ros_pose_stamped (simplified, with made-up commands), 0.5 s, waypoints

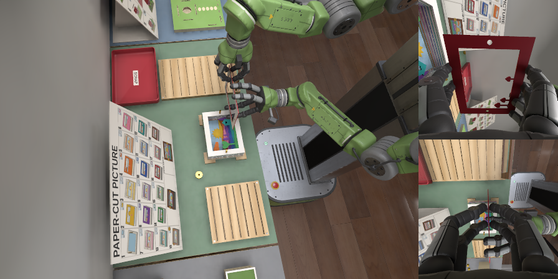R 457 -123 229, 0 1 -100, -100 -1 0, 3, tips 19 -9 145, 18 10 146, -18 10 146, -18 -8 146. L 457 -54 166, 100 1 2, -2 0 100, 124, tips 18 71 147, 18 -69 146, -18 -69 146, -18 70 146. Base. Camera 621 342 941, -9 -34 -94, -99 13 5
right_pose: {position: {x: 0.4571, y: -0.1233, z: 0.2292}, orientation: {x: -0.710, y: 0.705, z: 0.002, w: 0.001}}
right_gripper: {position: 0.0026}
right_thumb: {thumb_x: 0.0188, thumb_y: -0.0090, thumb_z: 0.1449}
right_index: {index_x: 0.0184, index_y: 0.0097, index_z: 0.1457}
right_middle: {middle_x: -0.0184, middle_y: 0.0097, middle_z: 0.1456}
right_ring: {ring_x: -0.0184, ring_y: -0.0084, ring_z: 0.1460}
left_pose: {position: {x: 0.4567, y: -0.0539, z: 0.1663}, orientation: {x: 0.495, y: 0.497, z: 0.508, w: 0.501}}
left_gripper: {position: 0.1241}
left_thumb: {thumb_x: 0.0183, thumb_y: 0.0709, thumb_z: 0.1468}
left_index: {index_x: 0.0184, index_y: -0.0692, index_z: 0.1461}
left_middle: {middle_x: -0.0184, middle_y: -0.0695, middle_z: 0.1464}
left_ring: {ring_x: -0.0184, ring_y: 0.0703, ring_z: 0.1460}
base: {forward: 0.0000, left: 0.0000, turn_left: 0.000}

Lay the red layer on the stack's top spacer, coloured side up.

right_pose: {position: {x: 0.4574, y: -0.1233, z: 0.2293}, orientation: {x: -0.710, y: 0.705, z: 0.002, w: 0.002}}
right_gripper: {position: 0.0300}
right_thumb: {thumb_x: 0.0188, thumb_y: -0.0231, thumb_z: 0.1465}
right_index: {index_x: 0.0184, index_y: 0.0236, index_z: 0.1463}
right_middle: {middle_x: -0.0184, middle_y: 0.0237, middle_z: 0.1462}
right_ring: {ring_x: -0.0184, ring_y: -0.0235, ring_z: 0.1466}
left_pose: {position: {x: 0.4566, y: -0.0538, z: 0.1665}, orientation: {x: 0.495, y: 0.497, z: 0.507, w: 0.501}}
left_gripper: {position: 0.1091}
left_thumb: {thumb_x: 0.0183, thumb_y: 0.0512, thumb_z: 0.1508}
left_index: {index_x: 0.0184, index_y: -0.0368, index_z: 0.1504}
left_middle: {middle_x: -0.0184, middle_y: -0.0381, middle_z: 0.1512}
left_ring: {ring_x: -0.0184, ring_y: 0.0377, ring_z: 0.1508}
base: {forward: 0.0001, left: 0.0000, turn_left: 0.000}
